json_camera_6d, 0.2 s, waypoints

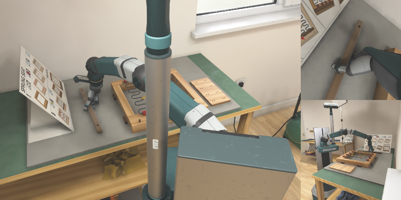R -275 41 1295, 2 100 9, -13 -8 99, 1, tips 60 23 118, 20 38 113, 5 40 64. Base. Camera 830, -1 -79 -61
{"arm": {"position": [-0.275, 0.041, 1.295], "rotation": [-0.992, 0.030, -0.124, -0.126, -0.082, 0.989], "gripper": 0.001, "thumb": [0.060, 0.023, 0.118], "index": [0.020, 0.038, 0.113], "middle": [0.005, 0.040, 0.064]}, "base": [0.000, 0.000, 0.000]}

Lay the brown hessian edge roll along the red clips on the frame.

{"arm": {"position": [-0.276, 0.037, 1.293], "rotation": [-0.991, 0.034, -0.128, -0.130, -0.084, 0.988], "gripper": 0.000, "thumb": [0.052, 0.032, 0.120], "index": [0.020, 0.038, 0.112], "middle": [0.005, 0.040, 0.064]}, "base": [0.000, 0.000, 0.000]}
